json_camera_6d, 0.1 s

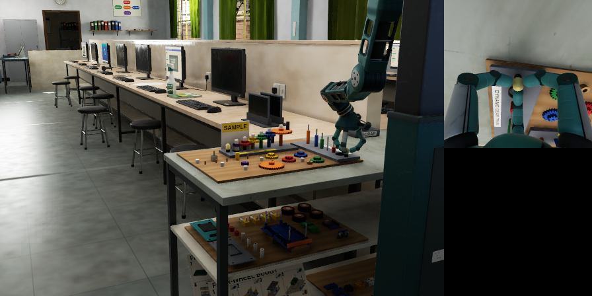R 479 18 1728, 0 97 23, -100 1 -5, 21, tips 0 -19 136, 16 9 136, -17 10 136. Base. Camera 1241, 0 -97 -24
{"arm": {"position": [0.479, 0.018, 1.728], "rotation": [0.047, 0.234, -0.971, -0.999, 0.012, -0.045], "gripper": 0.021, "thumb": [0.000, -0.019, 0.136], "index": [0.016, 0.009, 0.136], "middle": [-0.017, 0.010, 0.136]}, "base": [0.000, 0.000, 0.000]}

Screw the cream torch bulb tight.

{"arm": {"position": [0.479, 0.018, 1.729], "rotation": [0.525, 0.202, -0.827, -0.851, 0.131, -0.509], "gripper": 0.019, "thumb": [0.000, -0.016, 0.136], "index": [0.014, 0.008, 0.136], "middle": [-0.015, 0.009, 0.136]}, "base": [0.000, 0.000, 0.000]}
